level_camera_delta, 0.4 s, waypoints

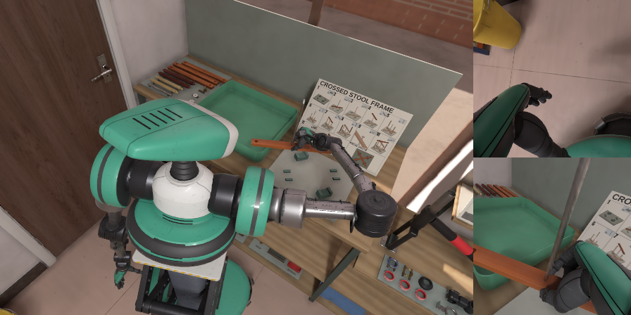R 291 847 833, -39 90 18, 10 -15 98, 14, tips 15 25 124, 15 63 125, 6 45 63, -10 43 56, -22 42 50. L -445 1508 490, 47 88 -4, 86 -45 23, 96, tips 15 12 123, 21 -106 124, 4 -106 125, -13 -107 122, -28 -104 102. Base. Camera 1829, 4 75 66, 100 -6 0

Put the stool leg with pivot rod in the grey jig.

R499499501500500500486t505538484i507467483m500500500r500499500l500500500 L500500500500500500500 B459466466
